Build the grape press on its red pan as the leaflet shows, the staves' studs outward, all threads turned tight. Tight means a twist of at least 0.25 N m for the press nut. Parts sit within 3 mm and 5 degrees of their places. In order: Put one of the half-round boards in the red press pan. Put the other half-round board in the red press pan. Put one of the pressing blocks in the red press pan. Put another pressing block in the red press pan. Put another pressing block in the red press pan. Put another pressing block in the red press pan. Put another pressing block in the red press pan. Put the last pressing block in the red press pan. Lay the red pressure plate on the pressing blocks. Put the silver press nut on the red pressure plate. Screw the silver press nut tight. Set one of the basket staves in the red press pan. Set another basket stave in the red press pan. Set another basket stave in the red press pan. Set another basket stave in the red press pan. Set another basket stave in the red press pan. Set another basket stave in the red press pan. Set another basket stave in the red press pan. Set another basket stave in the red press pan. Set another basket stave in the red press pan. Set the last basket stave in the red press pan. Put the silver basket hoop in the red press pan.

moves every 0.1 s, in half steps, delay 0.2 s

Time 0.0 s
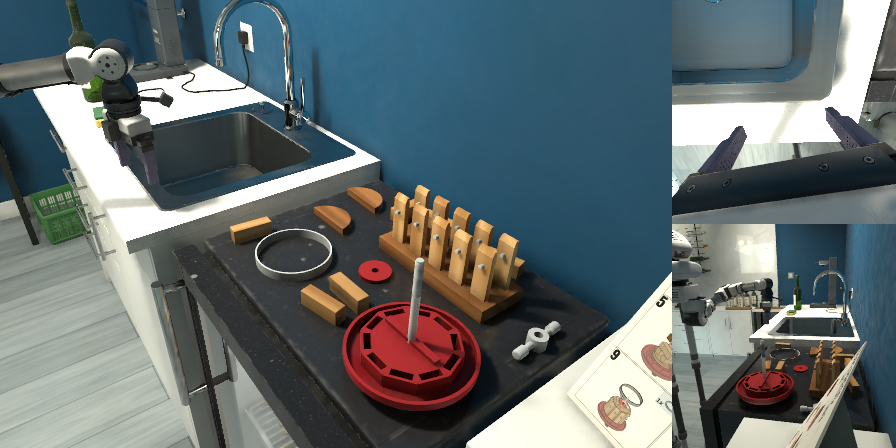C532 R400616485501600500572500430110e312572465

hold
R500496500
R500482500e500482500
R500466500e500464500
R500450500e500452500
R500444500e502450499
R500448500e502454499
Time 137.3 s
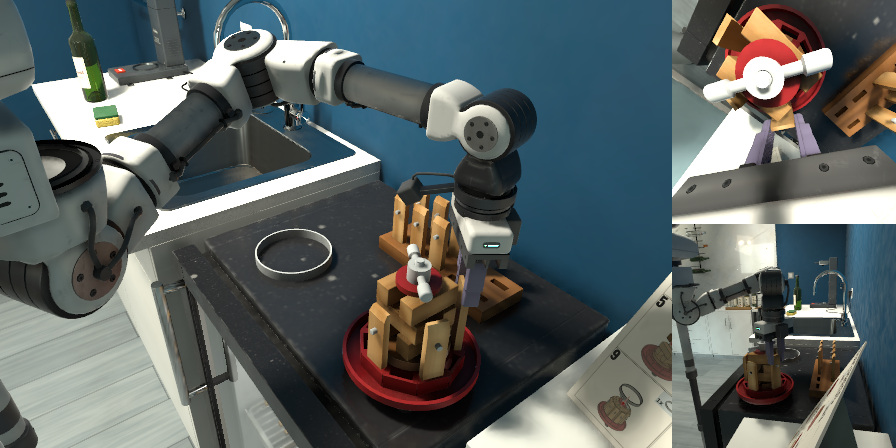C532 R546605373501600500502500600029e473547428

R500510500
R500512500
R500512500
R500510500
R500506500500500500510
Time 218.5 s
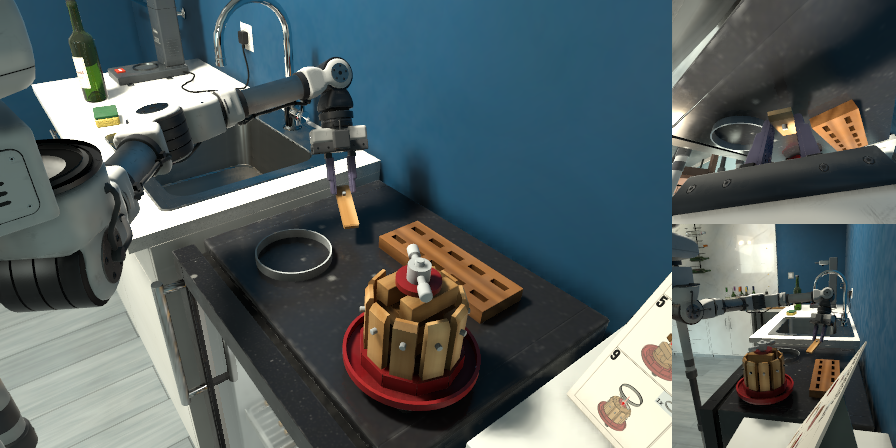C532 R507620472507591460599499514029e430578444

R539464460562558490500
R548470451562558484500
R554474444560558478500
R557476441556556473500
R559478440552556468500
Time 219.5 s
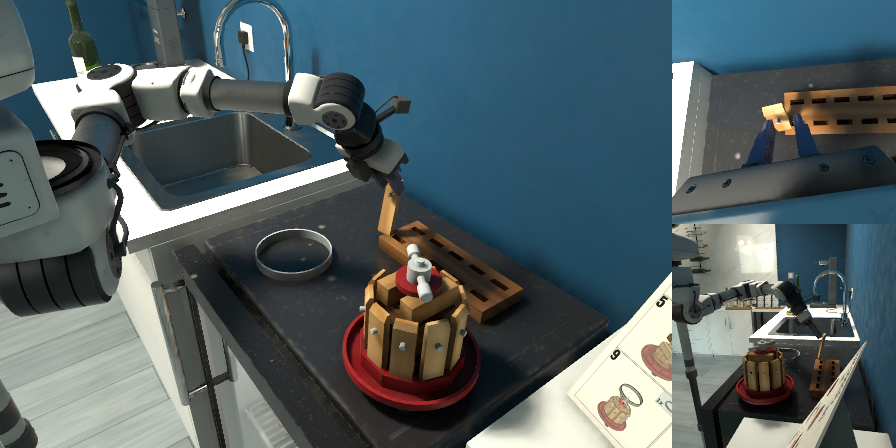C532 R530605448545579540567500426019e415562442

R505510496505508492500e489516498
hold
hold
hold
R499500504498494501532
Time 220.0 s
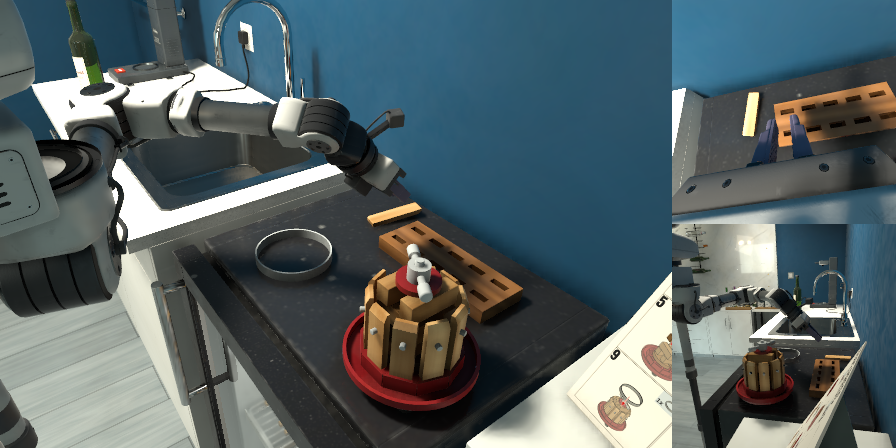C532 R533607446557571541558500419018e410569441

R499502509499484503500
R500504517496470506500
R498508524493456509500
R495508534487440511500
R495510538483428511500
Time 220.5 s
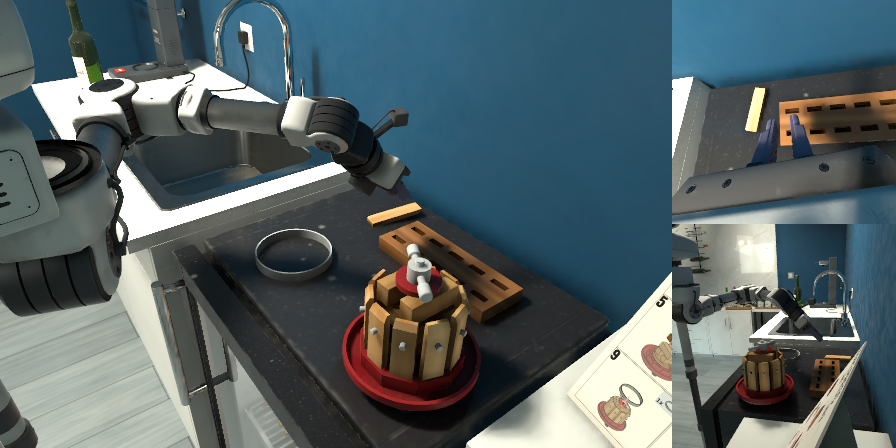C532 R533608448549574547569500428025e414568442

R493512541480422509500
R495512538479420508500e589502500
R495512538481420505500e578510497
R496512536479420501500e572496493
R497512533478418499500e562474488
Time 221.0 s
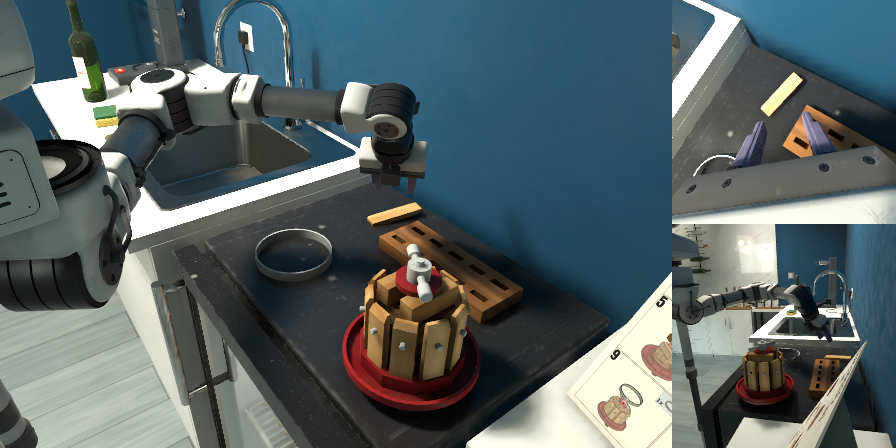C532 R531610458509585552599499485050e434564443

R499508532479418495500e557466486
R501510532480420492500e548480487
R503510531483420489500e545488488
R505512530484418486500e537502491
R506512530486418484500
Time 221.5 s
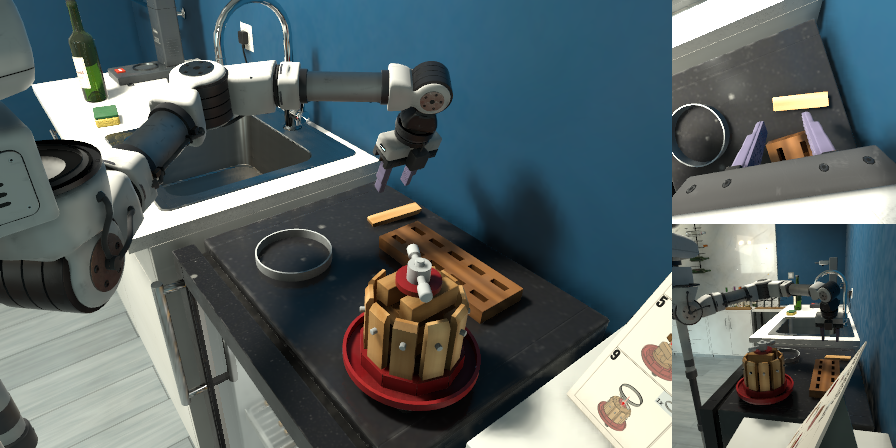C532 R531613466481594530584499554050e450560440

R508518527489420481500
R508522523492420479500
R508528516494422479500
R507530514496424478500
R506532511500430481500
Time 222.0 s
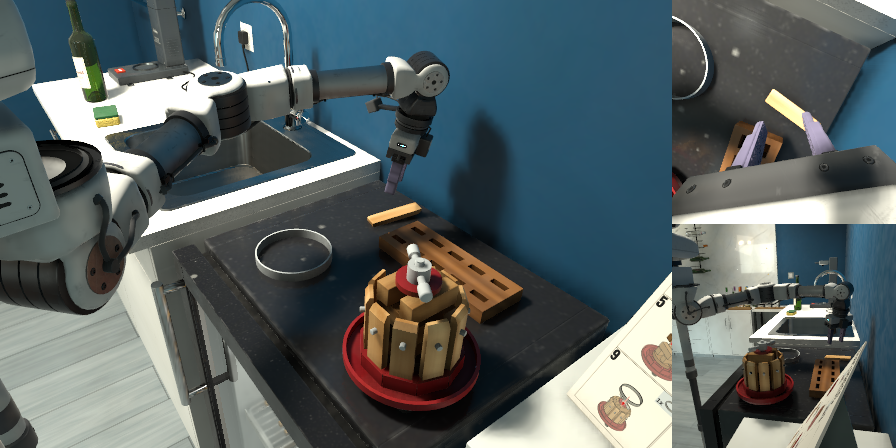C532 R533618473484599505527499596050e457564439

R505532507501438485500
R504528501502450487500
R504524501502460489500
R503520501504474492500
R502516499502484495500
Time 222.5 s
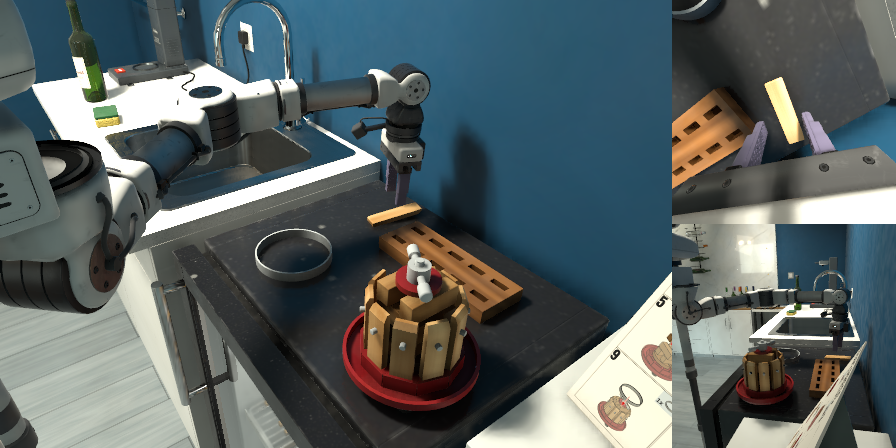C532 R534625475498600499473500596050e452570441

R500510500
hold
hold
hold
hold
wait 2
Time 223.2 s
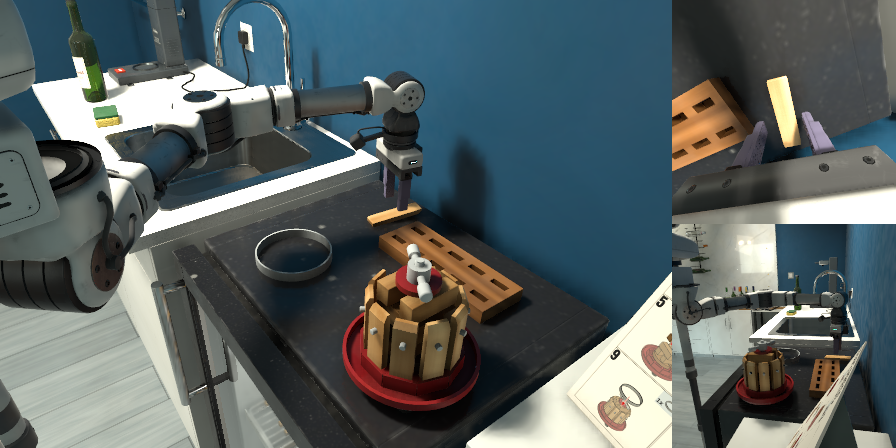C532 R535628475501600500463500593050e449572442

R501510502
R501522504
R501536504
R501542502
R500534500
R500522500
R500510500
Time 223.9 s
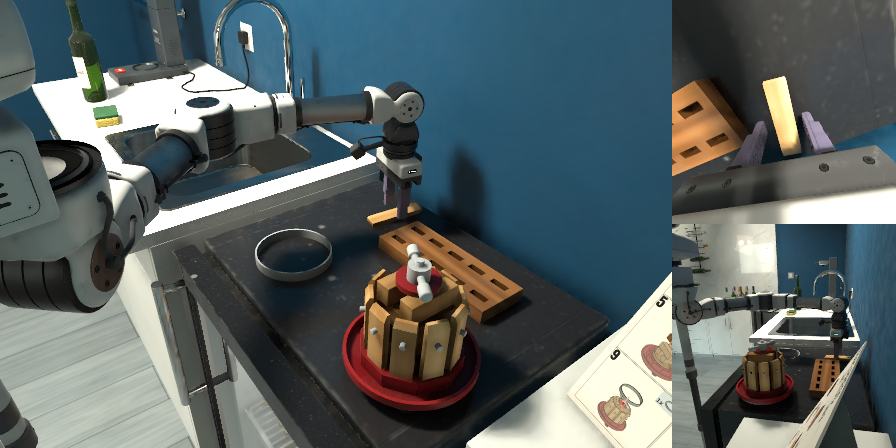C532 R535634475501600500463500593050e450575442

hold
hold
R500500500500498500468
hold
R500500500500500500500
hold
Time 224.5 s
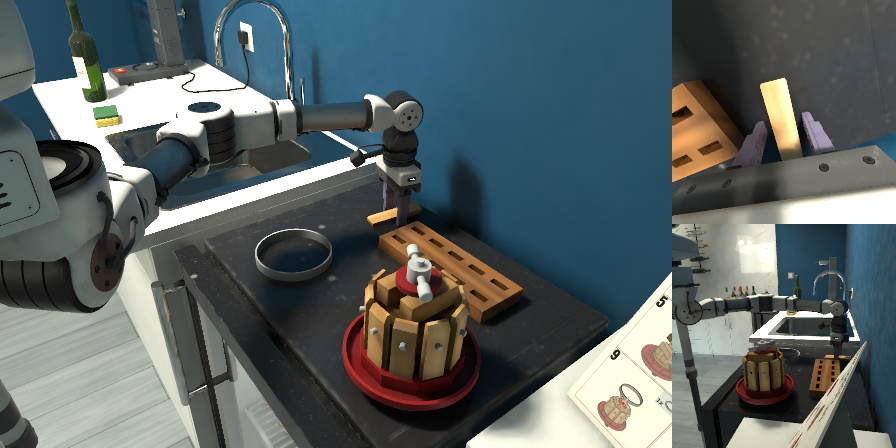C532 R535637475501600500463500593050e450577442

hold
hold
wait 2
R501488502
R500478500500496500500
R497472499500486500500
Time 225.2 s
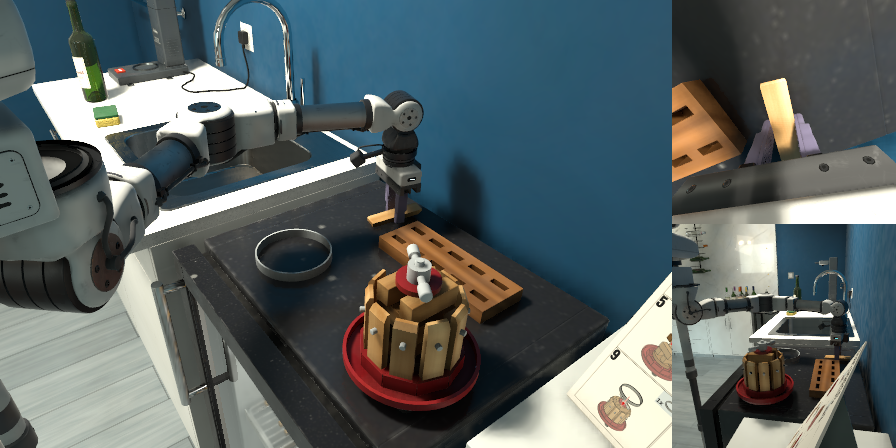C532 R535638475501600500463500593029e450577442

R494476496500472500500
R485478493500456500500
R472480487500444500500
R461486480500438500500e454498508
R454492478498436501500
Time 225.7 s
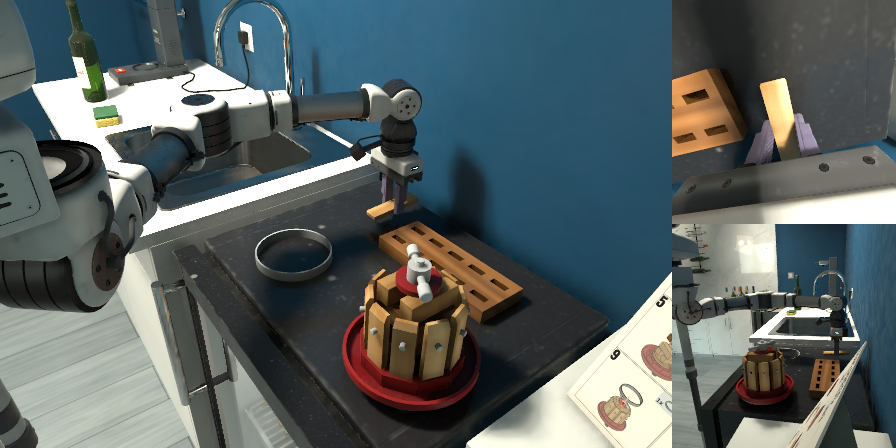C532 R533631474501600501442500582029e448574442

R451496477498434501500
R451496477500432500500
R453496475500432500500
R453498477500434500500
R458502479498438501500
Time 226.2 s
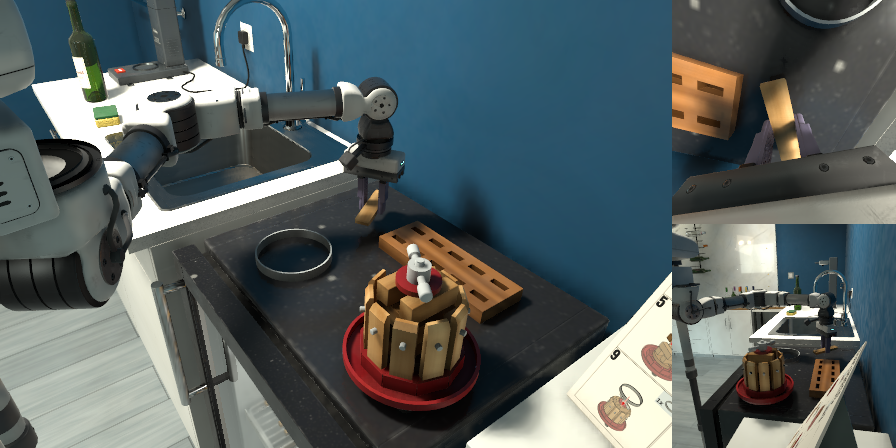C532 R521629469501600501407500537029e434573444

R464508483498442501500
R474514488498450501500
R485518493500460500500
R494520496500474500500
R497518499500486500500
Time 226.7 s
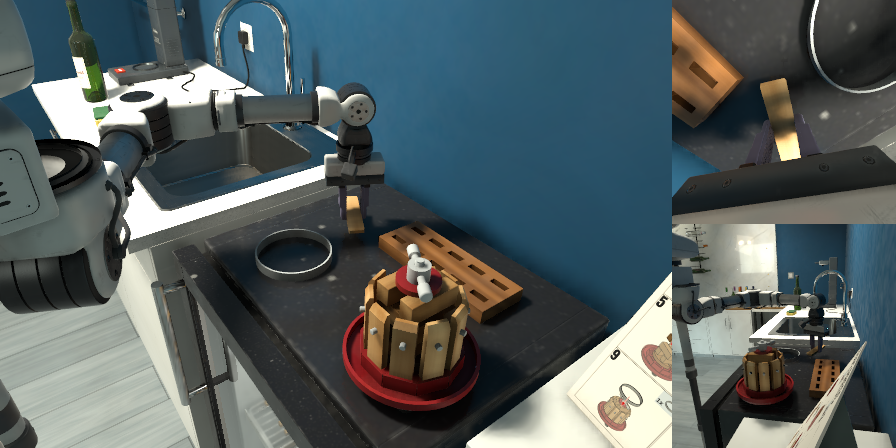C532 R512631465501600500401501487029e423573444

R500510500
hold
hold
R501500502
hold
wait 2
